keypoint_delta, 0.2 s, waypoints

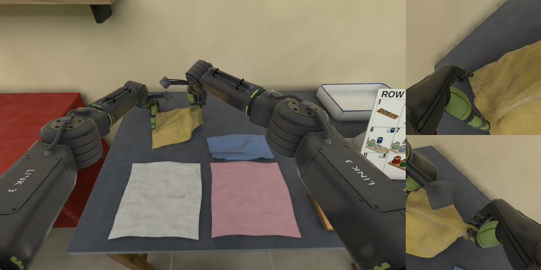R -36 457 586, 0 100 1, -13 -1 99, 0, tips 16 42 122, 20 56 126, 5 56 125, -13 50 122, -27 52 109. L -208 549 626, 0 100 -4, 1 -4 -100, 96, tips 15 12 123, 21 -105 125, 4 -110 126, -12 -107 122, -28 -104 102. Base. Head 0 46. Camera 574, 0 72 69, 100 0 0

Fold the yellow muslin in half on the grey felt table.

R500499500500501499500501499t500512495i500488496m500497498r500500500l500500500 L501494496501500500498499500t500500500i500499500m501503499r500500500l500500500
